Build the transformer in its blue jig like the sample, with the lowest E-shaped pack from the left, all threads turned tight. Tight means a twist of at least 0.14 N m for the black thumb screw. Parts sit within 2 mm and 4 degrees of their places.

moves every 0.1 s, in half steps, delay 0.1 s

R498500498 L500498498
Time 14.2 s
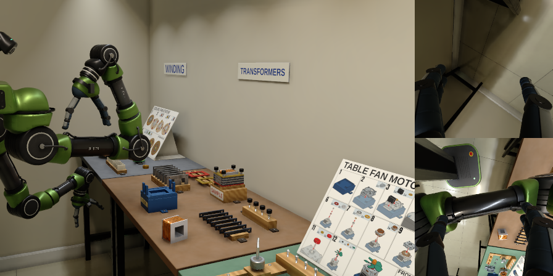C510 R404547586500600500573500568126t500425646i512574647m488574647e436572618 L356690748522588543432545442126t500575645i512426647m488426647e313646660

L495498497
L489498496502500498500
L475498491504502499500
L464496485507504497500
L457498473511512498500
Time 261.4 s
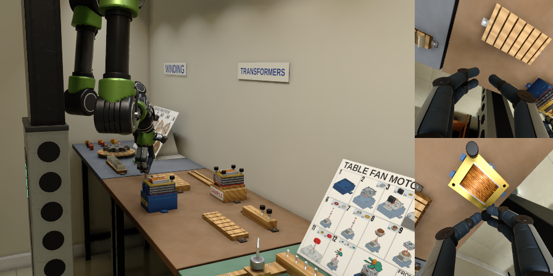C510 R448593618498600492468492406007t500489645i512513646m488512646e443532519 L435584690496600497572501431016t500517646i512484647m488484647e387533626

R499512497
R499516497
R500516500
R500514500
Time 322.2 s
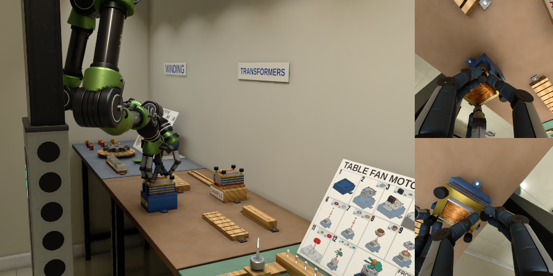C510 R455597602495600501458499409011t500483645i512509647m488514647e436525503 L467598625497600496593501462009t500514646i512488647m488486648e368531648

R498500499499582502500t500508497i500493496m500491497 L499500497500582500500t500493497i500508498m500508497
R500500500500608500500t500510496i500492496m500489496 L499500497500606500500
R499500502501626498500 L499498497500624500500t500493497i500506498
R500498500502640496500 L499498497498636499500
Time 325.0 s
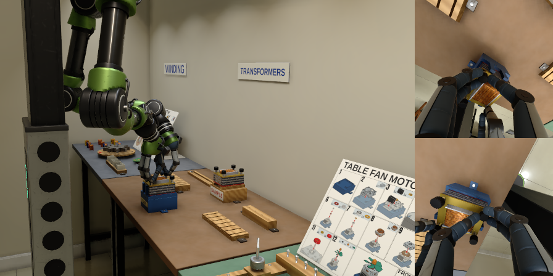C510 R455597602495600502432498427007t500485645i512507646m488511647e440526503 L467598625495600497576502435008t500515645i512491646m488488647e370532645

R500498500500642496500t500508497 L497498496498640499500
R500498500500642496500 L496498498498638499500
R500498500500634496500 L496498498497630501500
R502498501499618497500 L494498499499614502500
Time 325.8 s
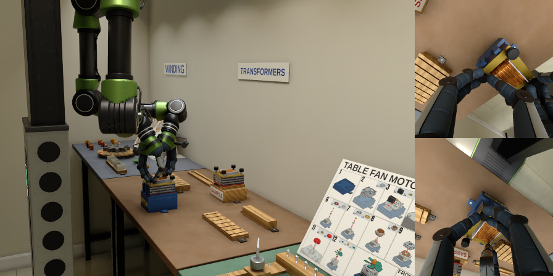C510 R455598602501600506413498549006t500486644i512507646m488512647e444532521 L466598624497600503455501411007t500514645i512492646m488488647e390535644

Li500506498
L496500500502500501500
hold
R502498501499500497500t500506498i500494498m500491497 L496500503502498501500t500492497i500505498m500509496
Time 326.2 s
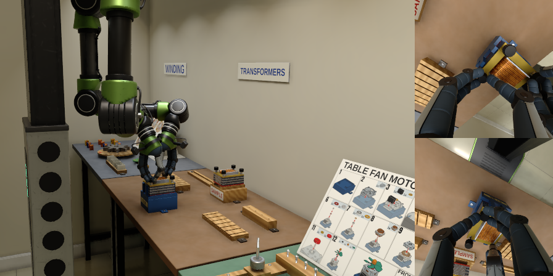C510 R455597602501600505416498555006t500486644i512507646m488512647e444533523 L466598624496600503448501414007t500513645i512492646m488487647e392535643

R502498501499488497500t500502499i500498499m500497499 L496500503502484501500t500497499i500502499m500504499
R502498501501470498500t500499500i500501500m500501500 L497500501500466500500t500501500i500499500m500499500
R504498502501440498500t500498500i500502500m500502500 L497500501500436500500t500502500i500498500m500498500
R503500504501412498500t500497500i500502500m500503500 L499500502500408500500t500503500i500496500m500497500
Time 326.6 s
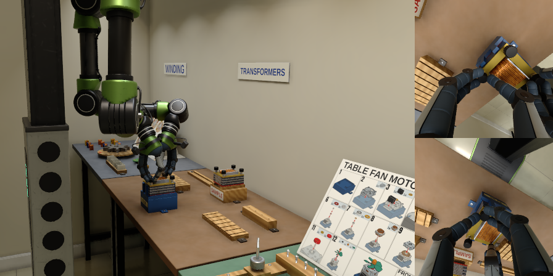C510 R455597602501600505413498549009t500485644i512509646m488513647e444532522 L466597624496600503454501411008t500514645i512491646m488486648e391535643

R503500504501386498500 L499500502500384500500t500503500
R501500503501372498500t500501500i500500499 L499500502500368500500
R501498503501364498500t500503500 L501500503500360500500t500502500
R499498502503362499500 L501500503501358498500i500499500
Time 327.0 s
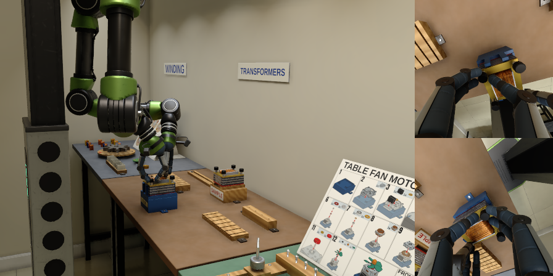C510 R456598602498600505400498493014t500483644i512513647m488516647e445530513 L466598625494600501510501401014t500517645i512488646m488484648e382534644

R499498502503368499500i500498499 L502498501499366497500
R498498504503380499500t500498501i500500499m500496499 L502496501500376496500t500501501i500501501m500505499
R500498504504402500500i500501500m500493499 L502496501498398495500t500497501i500504501m500508499
R497498507504424500500i500502501 L502496501500422496500i500505500
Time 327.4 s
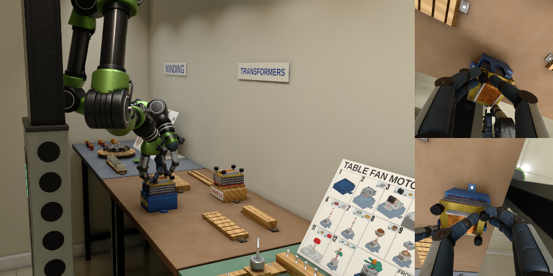C510 R456598602495600501433497426012t500484645i512511646m488515647e440526504 L466598625494600497576503436016t500518645i512487646m488484648e371532645

R496498509504462500500t500501500i500501501m500499499 L500498500500462496500t500495500i500501499m500502499
R494500508502500501500t500504498i500497499m500495497 L502498501499500497500t500495500i500500499m500501499
R499500502500542500500t500508497i500495498m500493497 L500498500499542497500t500499499i500503499m500504498
R501500498499574502500t500504498i500496498m500495498 L501498498500574500500t500496498i500507498m500507498
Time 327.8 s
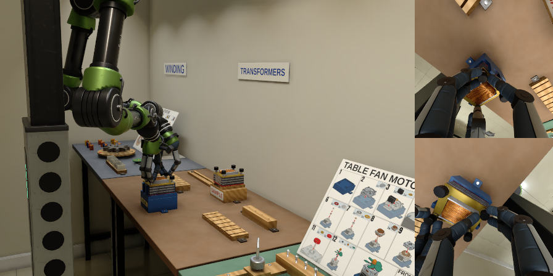C510 R455597603495600501457499410010t500485645i512513646m488513647e436525503 L467598625497600496592501461010t500515646i512488647m488487647e368531648

R502500496500600500500t500505499i500496499 L500500496500602500500t500492496i500508497m500509497
R501500498501620498500i500497499 L500498496500620500500i500506498m500507498
R501500498501634498500t500506498 L500498496498634499500t500491497
R501500498501640498500t500507497i500496498m500495498 L497498496498640499500t500492497
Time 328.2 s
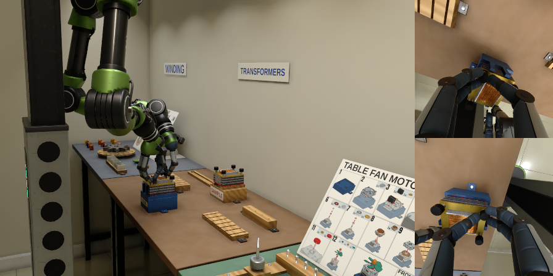C510 R455597602495600503419498441008t500485645i512511646m488511646e442527505 L466598625495600498562502422008t500515645i512491646m488489647e373532645

R499498497499638497500t500507497i500495498m500494498 L497498496497638501500
R499498497499632497500t500507497i500494498m500493497 L496498498497630501500
R499498497499612497500 L495498497499612502500
R499498497498588499500 L494500499499588502500t500492497m500511496
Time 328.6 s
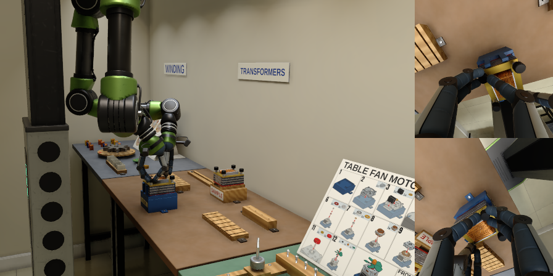C510 R456597602500600506403498525008t500487644i512512646m488512646e445532519 L467598625496600502480501402007t500514645i512492646m488488648e387535644

Rt500503499i500497499m500496499 Lt500496498i500502499m500505498
R498498499498508499500t500499500i500499500m500499500 L496500500499508502500t500501500i500501500m500500501
R498498499500464500500t500498500i500501500m500501500 L497500501500462500500t500501500i500499500m500498500
R499500502500424500500m500501500 L497500501502424501500t500503500i500497500m500497500
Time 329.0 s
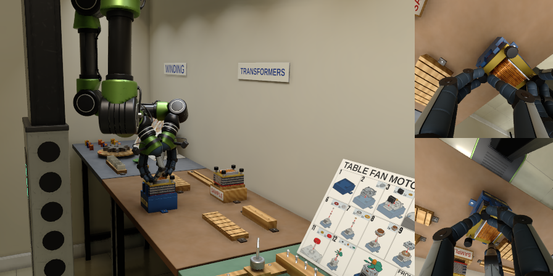C510 R456597602502600505414499550009t500486644i512512646m488513646e444532522 L466598624496600503454501411008t500515645i512492646m488487648e391535643

R499500502499396502500 L499500502502394501500t500503500i500496500m500497499
R499500502500376500500 L499500502500374500500
R499500502500364500500i500499499 L499500502500362500500t500502500i500497500
R499498502502360501500 L500500500499358497500i500499500
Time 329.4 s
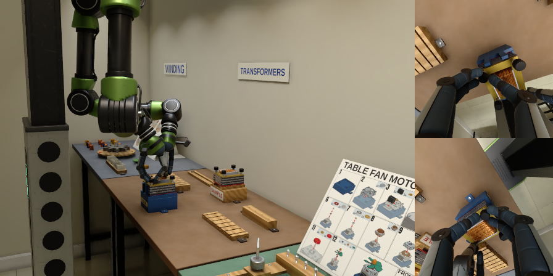C510 R456598602498600505400498502012t500485644i512514646m488513647e445530515 L467598625494600501502502400014t500517645i512489646m488484647e383534643

R499498502503364499500 L502498501499362497500
R499498502503374499500 L502496501500372496500t500499500i500497500m500498499
R498498504504390500500t500497502i500497501m500495500 L502496501498390495500t500497501i500504500m500507499
R499496506504414500500m500498500 L503498499498414495500i500504501m500506500
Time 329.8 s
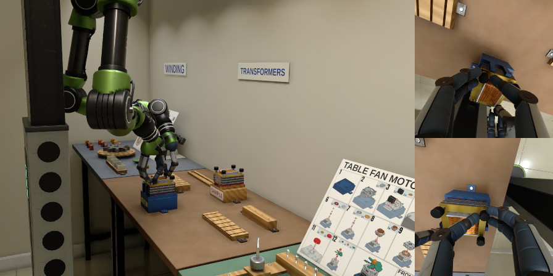C510 R455598602495600501428497431012t500484644i512513645m488514647e441526505 L466598625494600498572503431016t500518645i512487646m488484647e372532645

R496498509506446501500i500497501m500500499 L502498501499444497500t500497501m500505500
R495498511504486500500t500497501i500495500m500500499 L500498500499486497500t500495500i500499500m500499499
R496500503502526501500i500495500 L500498500501526498500t500495500
R498502499499562502500t500502499i500498499m500498499 L499500497500564500500t500498499i500503499m500504499
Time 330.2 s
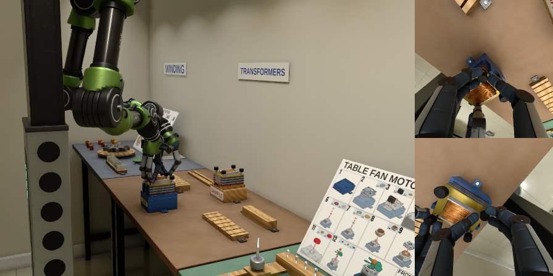C510 R455597602495600501458499409012t500483645i512511647m488514647e436525503 L467598625497600495593501462010t500515646i512489647m488486647e368531648

R501502498501590503500t500506498i500496497m500495498 L499500497500590500500t500495498i500507498m500507499
R500500500500614500500t500510497i500494497m500492498 L499500497500612500500t500492496i500509497m500509498
R502500501501630498500t500509497i500494497m500492497 L497500496498628499500i500507498
R500498500502640496500 L497498496498638499500m500506498
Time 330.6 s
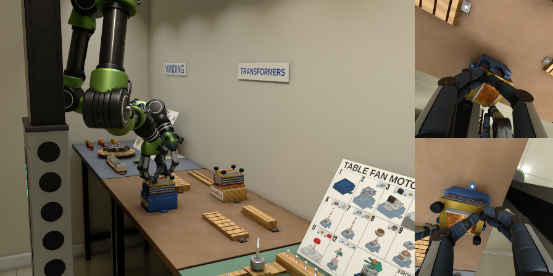C510 R455598602494600502424497435008t500485644i512508646m488512646e441526504 L467598625495600498568502426008t500514646i512490647m488488647e372532645

R500498500500642496500m500492497 L497498496497640501500i500505498
R500498500500636496500 L496498498497634501500
R500498500499624497500i500494498m500491497 L496498498499622502500
R500498500499600497500 L491500500499598502500m500509497
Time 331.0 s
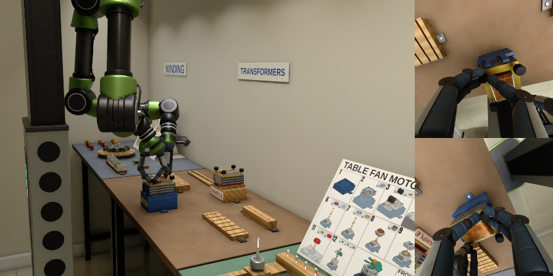C510 R455598602499600506400498508007t500486644i512508645m488513646e445530515 L467598625496600502496502400007t500513645i512492646m488487647e384534644

R500498500498570499500t500505498i500496498m500494498 L493500501499568502500t500495498i500503499m500507497
R499498502498526499500t500501499i500499499m500498499 L495500502499524502500t500498500i500501500m500502500
R501498503498484499500t500499500i500501500m500501500 L496500503501480503500t500501500i500499500m500499500
R501498503500440500500t500498500i500502500m500502500 L497500501502438501500t500502500i500498500m500498500
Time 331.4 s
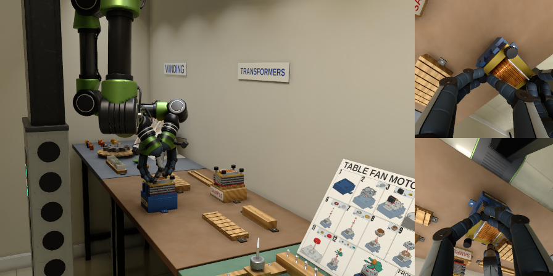C510 R455598601502600505414499550008t500486644i512509646m488513646e444532522 L466597624496600503453501412007t500514645i512492646m488487648e391535643

R501498503500408500500t500498500 L499502502502406501500t500503500i500496500m500497500
R500498504500382500500 L499500502500382500500t500503500
R500498504500370500500t500501500 L499500502500366500500i500497500m500498500
R500498504503362499500t500502500i500498499 L501500503501358498500i500498500
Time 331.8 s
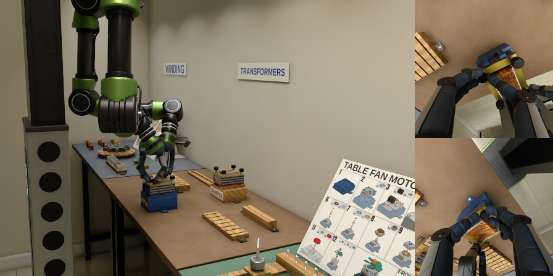C510 R455598602499600505400498509012t500484644i512512646m488515646e445531516 L466598624494600502494501400013t500516645i512489646m488484648e385534644

R499498502503362499500 L501500503501358498500t500502500
R499498502503370499500i500497499 L502498501499368497500t500499500
R499498502503384499500t500497501i500501500m500497500 L502496501498380495500t500498501i500502501m500506499
R499498506504406500500m500495500 L502496501498402495500t500496501i500504501m500508499
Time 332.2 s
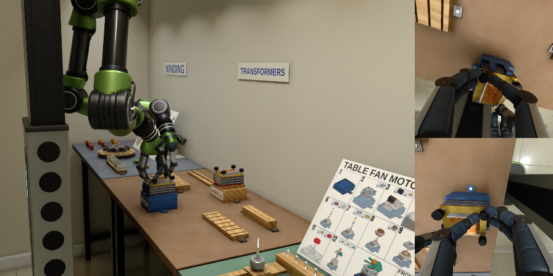C510 R455598602495600501423497436012t500484644i512511646m488515646e442527505 L466598625493600498567503426016t500518645i512487646m488482648e373532645

R498498508504430500500i500502501 L502496501498428495500t500496500i500505500m500508499
R496498509504470500500t500500501i500499500m500499499 L500498500499470497500t500494500i500500499m500502499
R498500504503510499500t500506499i500495499m500496498 L500498500501510498500t500498499i500503499m500504498
R501502498500550500500t500509496i500492497m500493496 L501500498501550498500t500494497i500505498m500507497
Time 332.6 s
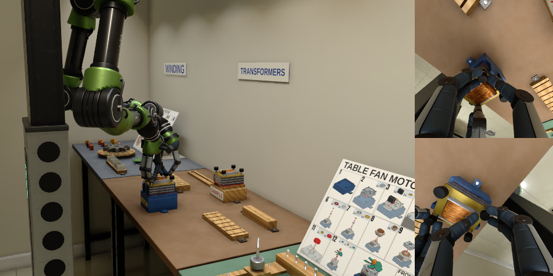C510 R455597603495600501458499409013t500483645i512513646m488513647e436525503 L467598625497600495593501463009t500514646i512489647m488487648e368531647

R502502496500580500500t500508496m500493497 L501500498500580500500t500491495i500509497m500510496
R501500498500606500500t500507497i500493498m500493498 L499498497500606500500t500492497i500507498m500508498
R503498499501624498500t500505499i500496499m500496499 L499498497500624500500t500492497m500507498
R503498499501636498500i500497499 L497498496498634499500i500505498
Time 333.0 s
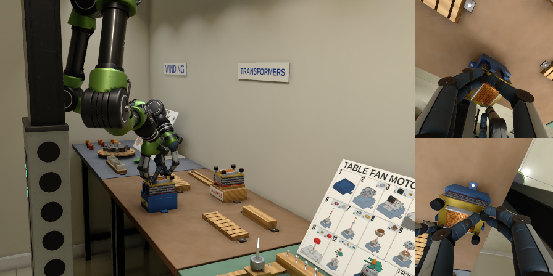C510 R455598602495600502428498431008t500486644i512510645m488511645e441526504 L467598625495600498573502431007t500514645i512491647m488488647e371532645

R501498498501640498500 L497498496498640499500
R500498500499636497500t500506498i500497499m500492498 L496498498497636501500
R498498499499628497500t500506498i500496499m500490497 L496498498497628501500
R497498501498608499500t500507498m500489496 L494498499498608504500t500492497i500505498m500508497
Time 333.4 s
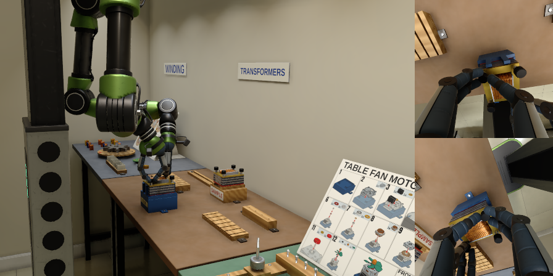C510 R456597602498600506400498501007t500487644i512509645m488514647e445530513 L467598625496600502504502400007t500514645i512491646m488488647e383534644

R497500501498584499500 L491500500499584502500t500491497m500511496
R497500501498554499500t500507497i500495498m500488495 L493500501499552502500t500492497i500503499m500510496
Ri500494498m500487495 Lt500491497i500504499m500511496
L495500502502510501500t500490496i500505498m500512495
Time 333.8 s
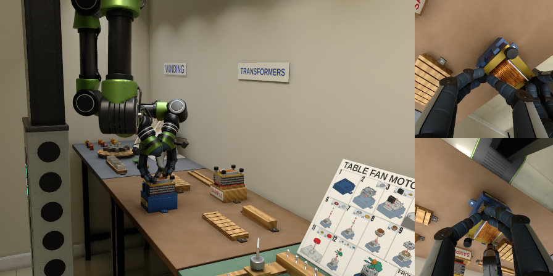C510 R455597601502600505414499551006t500488644i512509646m488514647e444532522 L466597624496600503453501412006t500513645i512492646m488487648e391535643

hold
hold
hold
hold
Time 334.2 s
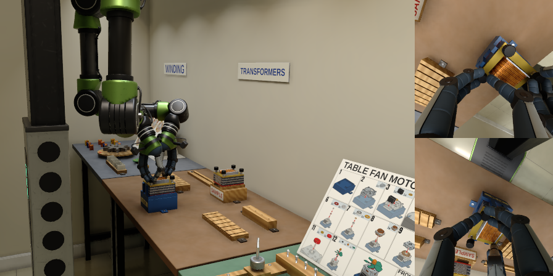C510 R455597601503600505417499555006t500487644i512509646m488513647e444533523 L466597624496600503448501414006t500513645i512493646m488487648e391535643

R501498503500484500500t500505498i500497499m500492497 L496500503502482501500t500494498i500503499m500508497
R501498503500464500500t500501500i500499500m500498500 L496500503502462501500t500498500i500501500m500502500
R500500504500434500500t500499500i500501500m500501500 L498500504500432500500t500501500i500499500m500499500
R500500504501406503500t500497500i500502500m500502500 L498500504500406500500t500502500i500497500m500498500
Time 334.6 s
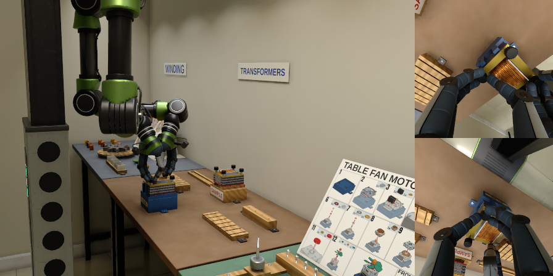C510 R456597601502600505411500546008t500487644i512510646m488514647e444532522 L466597624496600503458501409007t500514645i512493646m488486648e391535643

R500500504501382503500m500502500 L498502504500382500500t500503499i500496500m500497499
R500500504502368501500 L499502502500368500500t500503499i500496500m500497499
R498500504501362498500 L499500502500360500500t500503500i500496500
R498498504503362499500i500499499 L499498502501358498500
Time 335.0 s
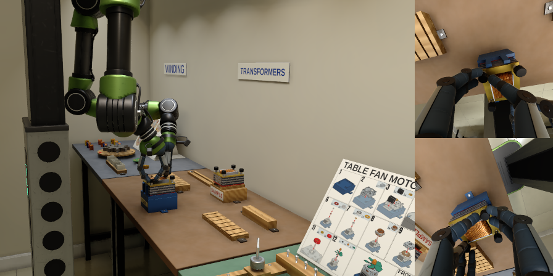C510 R456598602497600504404498472013t500484644i512513647m488516647e445529510 L466598625494600500531502405015t500517644i512488646m488483647e379533644

R497498501503370499500t500501500 L502498501499366497500t500500501
R499498502503382499500t500497501m500496499 L502498501500378496500i500501501m500504500
R500498504504404500500i500501500m500494499 L502496501498400495500t500496500i500504500m500507499
R498498508504428500500m500494500 L502496501500424496500t500495500i500504500m500507499
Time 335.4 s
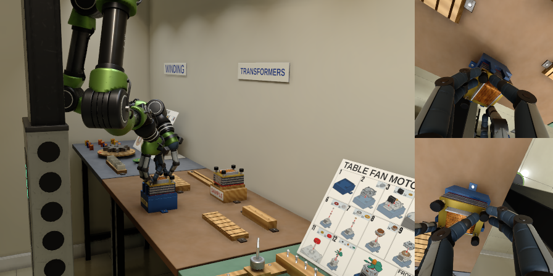C510 R456598601495600500440497420012t500483644i512512646m488514647e440526504 L467598625495600497582503443015t500518645i512487647m488484647e371532645

R495498511504466500500t500499500i500500501m500499499 L500498500499466497500t500495500i500501500m500506499
R497500505503504499500t500504499i500497499m500496498 L500498500499506497500t500496500i500499500m500501499
R500500500500546500500t500509497i500493498m500493496 L500498500501546498500t500497499i500503499m500504499
R502500496499578502500t500509497i500492497m500492497 L501500498500576500500t500494496i500507497m500507497
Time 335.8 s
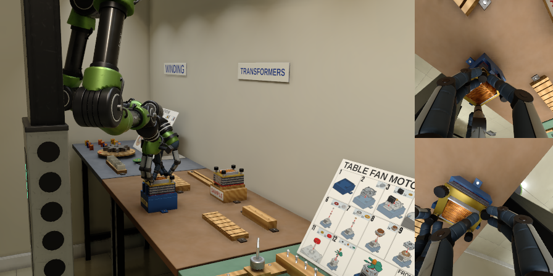C510 R455597603495600501454499411011t500484644i512513646m488513647e436525503 L467598625497600495591501458010t500514646i512488647m488487647e368531647

R501500498500604500500m500492497 L499500497500602500500t500492496i500508497
R501500498501622498500t500504499i500498499m500495499 L499500497498622499500i500505498m500505498
R501498498501634498500 L499498497498634499500i500505498
R500498500501640498500i500501500m500494498 L497498496498640499500
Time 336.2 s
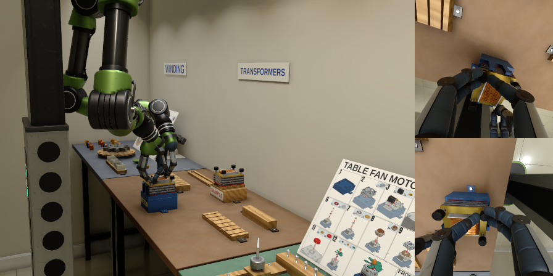C510 R455598602496600504408498460008t500486644i512508645m488513647e444528508 L466598625495600499544502410007t500514645i512490646m488489646e376533644

R499498502501638498500t500506498m500492497 L496498498497638501500t500492497i500506498m500505498
R499498502499630497500i500499500m500490496 L496498498497630501500t500491496i500508497m500506498
R498498499498610499500t500507498i500498500m500489496 L494498499499610502500m500508497
R497498501498586499500 L496498500499586502500i500506498
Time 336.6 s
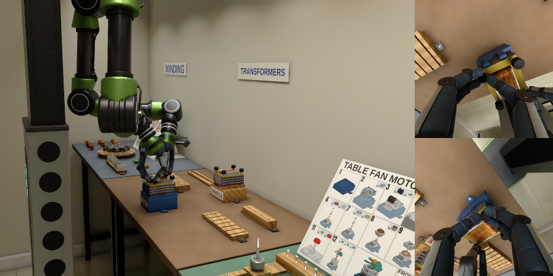C510 R456597601501600506406499533006t500487644i512508645m488514647e445532519 L466598624496600502472501404006t500513644i512491646m488488647e387535644

R499498502498556499500i500498500m500487495 L496498500499556502500
R499498502498530499500t500506497m500485494 L497498501499530502500i500507497
Rt500507497
Rm500484494 Li500510496m500507497
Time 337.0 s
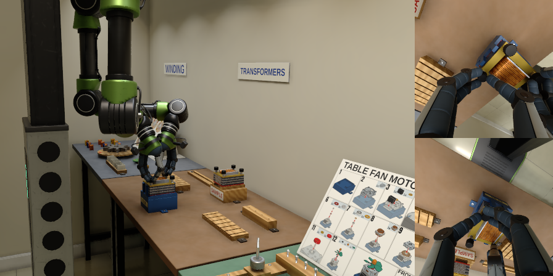C510 R455597601503600505416500555005t500488644i512507645m488515647e444533523 L466598625496600503449500414007t500513644i512489646m488489646e391535643

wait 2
Rt500504498m500489496 Lt500494498i500507497m500504498
R500498504501498503500t500501500m500497499 Lt500498499i500502499m500501499
R500498504501496503500t500499500i500501500m500501500 L500498500502496501500t500501500i500499500m500499500
R500496504502494501500t500498500i500503500m500502500 L500498500502494501500t500502500i500498500m500498500
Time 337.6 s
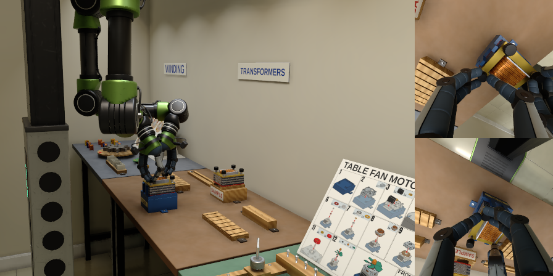C510 R455597601502600504416500555006t500487644i512507645m488516648e444533523 L466597625496600503449500414008t500514644i512488647m488488647e391535643

R500496504502492501500t500497500i500504500m500503500 L500496500500492500500t500503500i500497500m500497500
R500492504502490501500t500497500i500504500 L497492501500492500500t500503500i500497500
R501484503500488500500t500499500 L497482501500488500500t500502500m500498500
R500474500500486500500i500502500 L496474505501486498500t500499500i500497500m500497500
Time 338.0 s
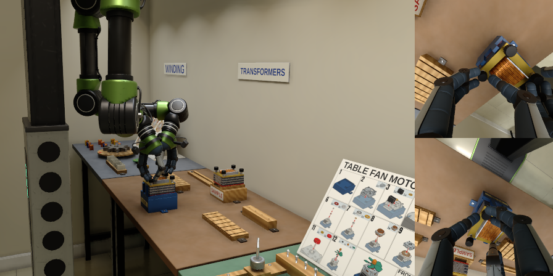C510 R456596601502600505414499551014t500484644i512512645m488519648e444532522 L466596625495600503454501411015t500517644i512485647m488485647e391535643

R505466489504490502500 L491466514501490494500t500500501
R511464477509500504500t500502500i500499500 L482464523503502490500i500499500m500499500
R520468468522524509500t500500501i500503500m500499499 L474466527507526477500
R525474467534550512500t500499501i500503501m500498499 L465472526511552463500m500501500
